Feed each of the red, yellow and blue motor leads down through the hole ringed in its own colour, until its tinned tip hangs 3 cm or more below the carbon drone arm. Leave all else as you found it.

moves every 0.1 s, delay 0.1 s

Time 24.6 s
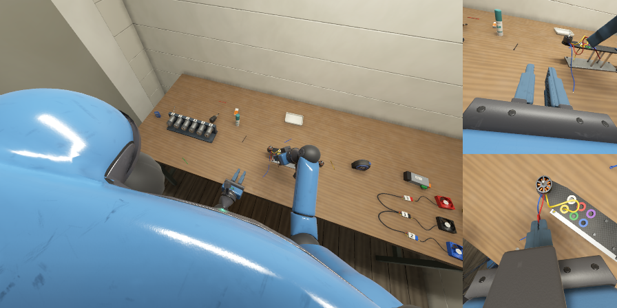C561 R554682344472586543589507545001e554650243 L509687326543518588590500456020e412644260

R516478515515494509500
R519483516515494509500
R520489517515494508500
R519499517514494508500
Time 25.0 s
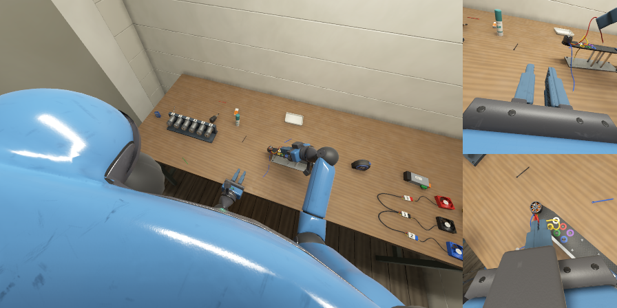C561 R561674351457570557584506554001e558650244 L509687327543518588590500456020e412644260

R516506517515494508500
R509506516515494508500
R501504513515494508500
R495504510515494508500
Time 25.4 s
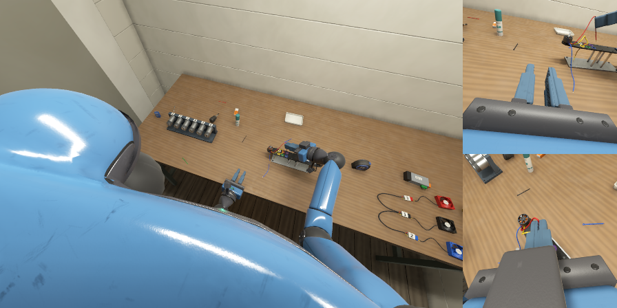C561 R566675358444550566577503564001e563648247 L509687326543518588590500456020e412644260

R492505505514495507500
R495503502509497504500
hold
hold
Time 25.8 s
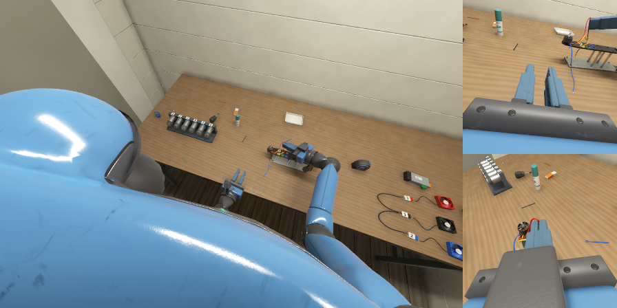C561 R564677360436533569573498568001e565647249 L509687326543518588590500456020e412644260

hold
hold
hold
R501501500506501503500
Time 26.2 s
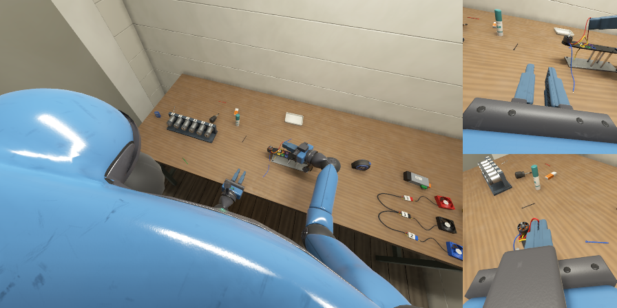C561 R564677360436534569573498568001e565647249 L509687326543518588590500456020e412644260

R502503500511502505500
R502503499508502503500
hold
R500499500
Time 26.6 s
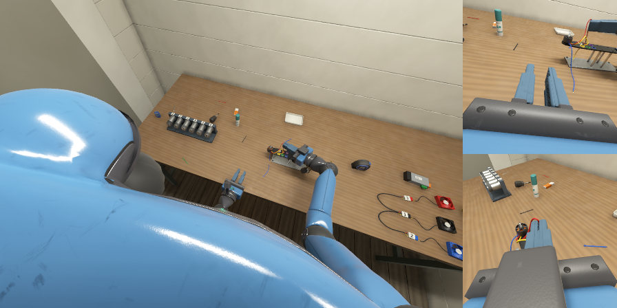C561 R565678360436523573574494567001e565647248 L509687326543518588590500456020e412644260

hold
hold
hold
hold
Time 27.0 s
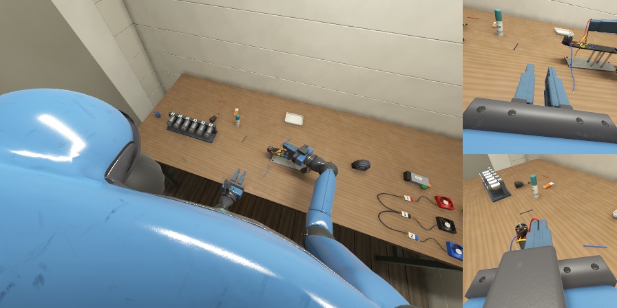C561 R565678360436523573574494566001e565647248 L509687326543518588590500456020e412644260

hold
R500500499
R501501499
R501502499
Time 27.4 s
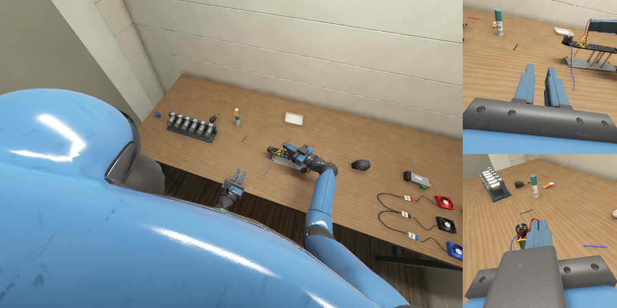C561 R565678360436523573574494566001e565647248 L509687326543518588590500456020e412644260

R500503499
R500505499500499500500
R501506498
hold
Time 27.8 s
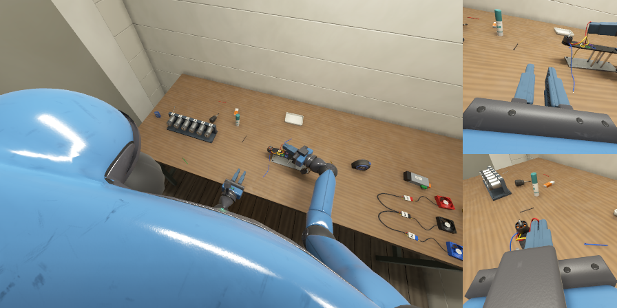C561 R565680359436523573574494567001e565647248 L509687327543518588590500456020e412644260

hold
R500500500
hold
hold
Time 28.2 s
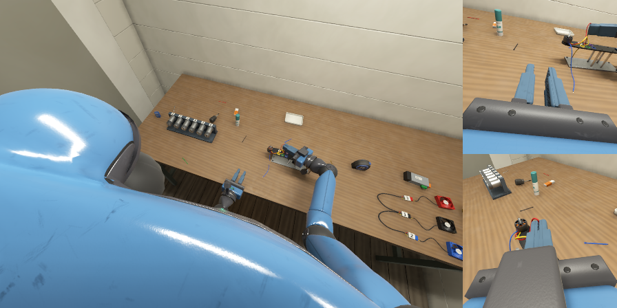C561 R565680359436523573574494567001e566647248 L509687326543518588590500456020e412644260

hold
R500502499 L518507506500500500497
R500505499499500499500 L537514513
R501506499 L547515514500500500500
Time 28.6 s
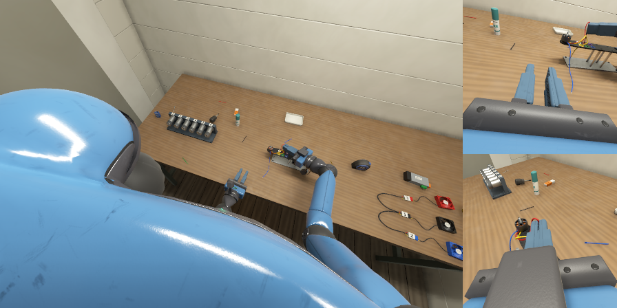C561 R565681359436524573574494567001e566647249 L515689328543517588590500456020e416645260

R502506499498500499500 L548513511500500500500
R501506499 L549510509501498500500
R500505499498499499500 L549508509502496499500
R500505499498499500500 L548506509502494499500
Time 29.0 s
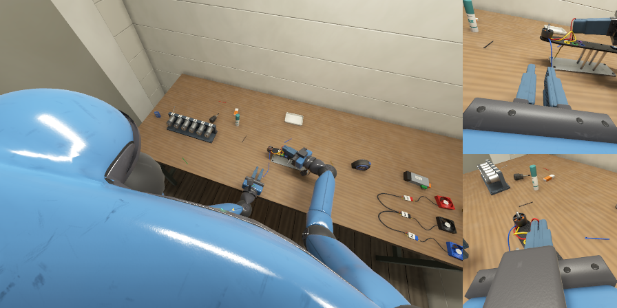C561 R565684358436526572574495567001e566647248 L536695333541515590591500458017e437653265

R501505499498500501500 L547504510503494499500
R501505499497500502500 L545503513503494499500
R501505499497500502500 L541502517502494499500
R501504499497500502500 L533501522502495499500
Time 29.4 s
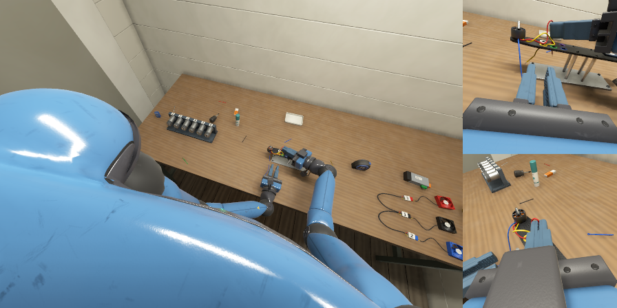C561 R566686358435528571573499568001e567646250 L557697339533510594594500467017e465653270

R501503499 L524501526502495499500
L515501528
L510500528500499500500
L506500523
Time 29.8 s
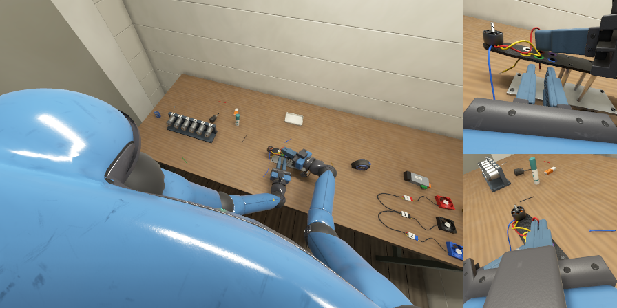C561 R566687358435528570573501568001e567646250 L566697350527507596596500473017e485648276

L504500517
L502500509
hold
hold
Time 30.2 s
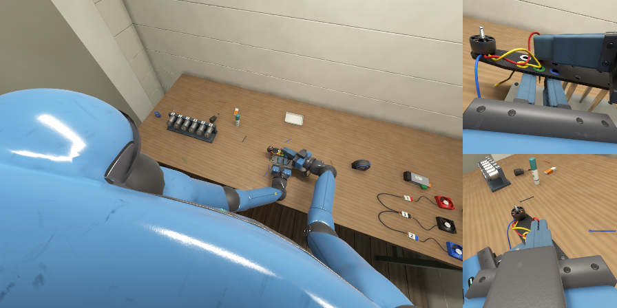C561 R566687358435529570573501568001e567646250 L568697357527507596596500473017e491645280

L499500499500500500483
hold
hold
hold
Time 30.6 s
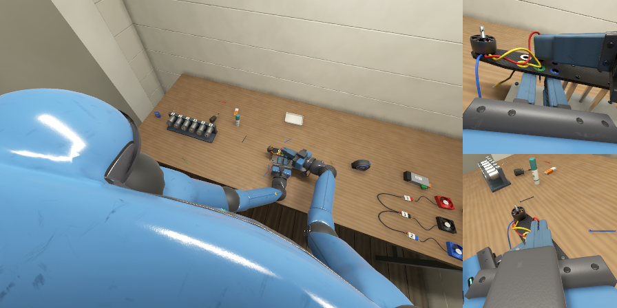C561 R566687358435528570573501568001e567646250 L568697357527507596596500473017e491645280

hold
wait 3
R499500500500500500510
R500500500500500500509
hold
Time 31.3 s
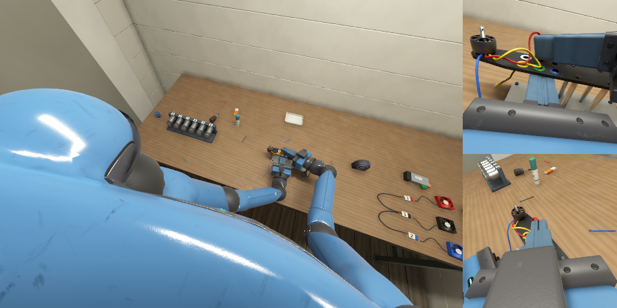C561 R566687358435529570573501568001e567646250 L568697357527507596596500473001e491645280

R500499500
hold
hold
R501499498 L500500500499500500500
